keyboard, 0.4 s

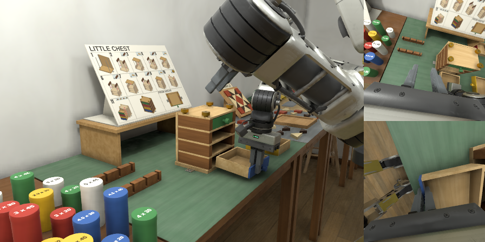R 222 353 853, -5 100 4, -77 -6 64, 5. L 83 92 740, -54 74 40, 60 0 80, 32. Base. Camera 383, 0 23 97, 100 0 0

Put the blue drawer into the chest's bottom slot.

R> a7 f3 w2 x5
